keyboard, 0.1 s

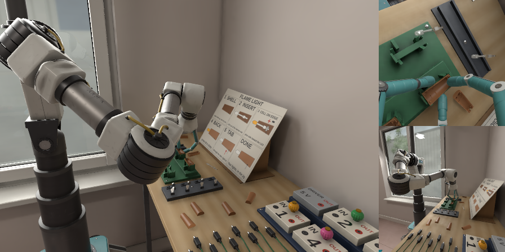R -36 436 958, -17 88 44, 67 -22 71, 23, tips 0 -19 199, 14 8 199, -16 10 199. Base. Camera 492, 0 33 95, 100 0 0

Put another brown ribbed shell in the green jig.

> z7
